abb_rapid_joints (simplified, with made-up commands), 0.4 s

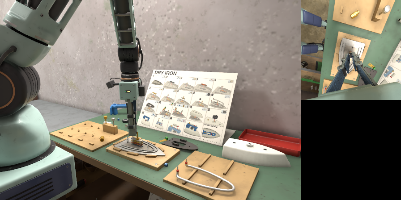R joints 38 30 51 124 -37 42 -84, 417 37 920, 0 -1 -100, 84 54 0, 11. Torso joints 368. Base. Camera -108 -480 1204, 75 62 -23, 63 -78 -2
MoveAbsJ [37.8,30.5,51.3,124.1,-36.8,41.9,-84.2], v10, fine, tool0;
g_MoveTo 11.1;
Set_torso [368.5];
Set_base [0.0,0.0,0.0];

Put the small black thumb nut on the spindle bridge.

MoveAbsJ [37.4,30.9,50.6,124.3,-37.5,41.3,-83.7], v20, fine, tool0;
g_MoveTo 0.0;
